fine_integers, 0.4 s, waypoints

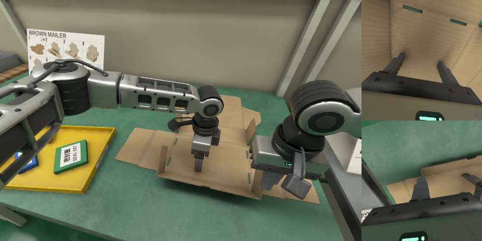R 335 -135 97, -1 0 -100, 3 100 0, 0. L 442 18 15, 0 0 -100, 100 -4 0, 84. Base. Head 11 41. Camera 120 17 441, 74 15 -66, 20 -98 0
33465,-13497,9737,-487,-31341,-8,0,44188,1792,1485,-22699,-21714,-30,8427,0,0,0,2007,7217

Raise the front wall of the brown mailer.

41813,-13795,9366,-504,-31395,-549,0,44178,1791,492,-22658,-21758,-53,8425,-2,-5,-2,2003,7216
